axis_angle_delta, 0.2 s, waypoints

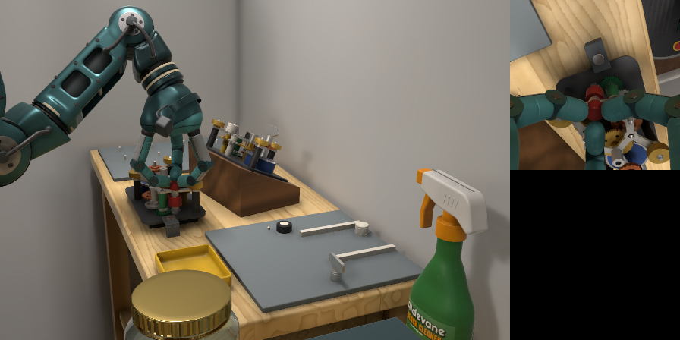R 339 143 65, 0 0 -100, -87 49 0, 15, tips 0 -16 136, 14 8 136, -13 8 136. Base. Camera 458 -701 379, 1 95 -32, 100 -1 1

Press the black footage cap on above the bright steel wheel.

position: 0.0 0.0 -0.1; rotation: -0.04 -0.43 -0.90 0.7; gripper: 1.8; thumb: 0.0 -0.1 0.0; index: 0.2 0.1 0.0; middle: -0.2 0.1 0.0
base: 0.0 0.0 -0.1
